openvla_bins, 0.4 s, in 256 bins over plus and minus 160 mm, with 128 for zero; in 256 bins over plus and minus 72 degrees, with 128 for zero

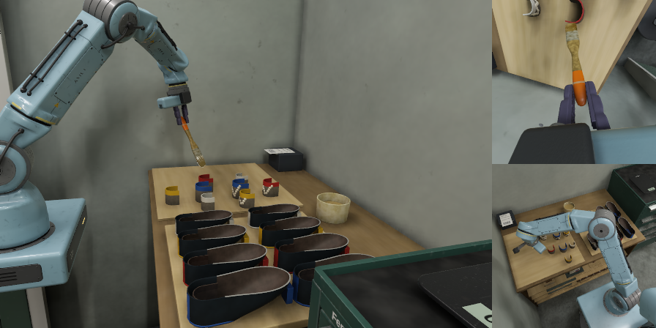R -210 -150 1148, 15 95 29, -72 30 -62, 16. Camera 416, 3 -96 -28

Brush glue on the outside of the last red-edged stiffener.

123 128 132 129 130 129 0
